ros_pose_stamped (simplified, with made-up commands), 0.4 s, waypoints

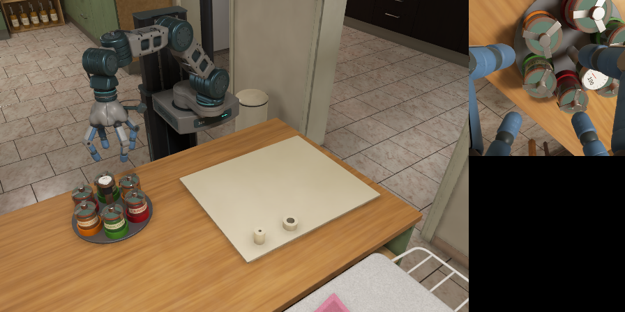R 403 -438 190, 10 -8 -99, 15 -98 9, 89, tips 0 -54 158, 54 0 158, 0 54 157, -54 0 157. Base. Camera 1382 -676 847, -67 46 -58, 56 83 0
pose: {position: {x: 0.4032, y: -0.4375, z: 0.1897}, orientation: {x: 0.995, y: 0.076, z: 0.048, w: 0.042}}
gripper: {position: 0.0889}
thumb: {thumb_x: 0.0000, thumb_y: -0.0542, thumb_z: 0.1577}
index: {index_x: 0.0537, index_y: 0.0000, index_z: 0.1576}
middle: {middle_x: 0.0000, middle_y: 0.0536, middle_z: 0.1572}
ring: {ring_x: -0.0538, ring_y: 0.0000, ring_z: 0.1572}
base: {forward: 0.0000, left: 0.0000, turn_left: 0.000}

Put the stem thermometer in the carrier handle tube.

pose: {position: {x: 0.3680, y: -0.3968, z: 0.1917}, orientation: {x: 0.997, y: 0.077, z: 0.002, w: 0.001}}
gripper: {position: 0.0895}
thumb: {thumb_x: 0.0000, thumb_y: -0.0545, thumb_z: 0.1577}
index: {index_x: 0.0544, index_y: 0.0000, index_z: 0.1576}
middle: {middle_x: 0.0000, middle_y: 0.0541, middle_z: 0.1571}
ring: {ring_x: -0.0545, ring_y: 0.0000, ring_z: 0.1571}
base: {forward: 0.0001, left: -0.0001, turn_left: 0.000}
